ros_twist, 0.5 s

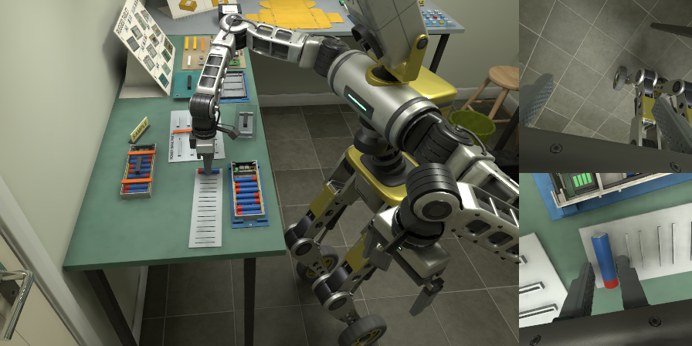R 441 -210 857, 0 0 -100, 34 94 0, 26. L 300 400 1060, 0 0 -100, 6 -100 0, 110. Base. Camera 658 625 1623, -31 -66 -68, -92 40 2

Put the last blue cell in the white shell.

right_twist: {linear: {x: -0.001, y: 0.000, z: -0.023}, angular: {x: 0.00, y: 0.00, z: 0.00}}
right_gripper: {position: 0.026}
left_twist: {linear: {x: 0.000, y: 0.000, z: 0.000}, angular: {x: 0.00, y: 0.00, z: 0.00}}
left_gripper: {position: 0.110}
cmd_vel: {linear: {x: 0.000, y: 0.000}, angular: {z: 0.000}}
